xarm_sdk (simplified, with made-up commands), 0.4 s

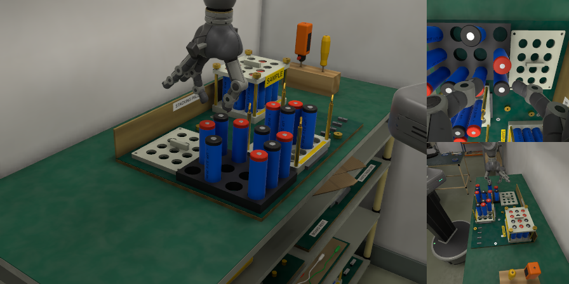R 518 310 199, 3 1 -100, 92 38 3, 44, tips 0 -35 176, 30 122 159, 0 33 178, -30 123 159. Base. Camera -393 843 623, 77 -45 -45, -50 -87 2
arm.set_servo_cartesian([518.4, 309.8, 199.1, 178.3, 0.1, 112.3])
arm.set_gripper_position(248)
arm.move_thumb(0.0, -35.1, 175.7)
arm.move_index(30.3, 122.3, 159.1)
arm.move_middle(0.0, 32.7, 178.3)
arm.move_ring(-30.3, 122.9, 158.6)
base.move(0.0, 0.0, 0.0)

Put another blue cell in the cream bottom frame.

arm.set_servo_cartesian([521.9, 327.6, 166.1, 177.8, -0.2, 119.7])
arm.move_thumb(0.0, -34.5, 175.6)
arm.move_index(30.3, 125.8, 155.7)
arm.move_middle(0.0, 32.8, 178.2)
arm.move_ring(-30.3, 125.3, 156.3)
base.move(-0.2, 0.0, 0.0)
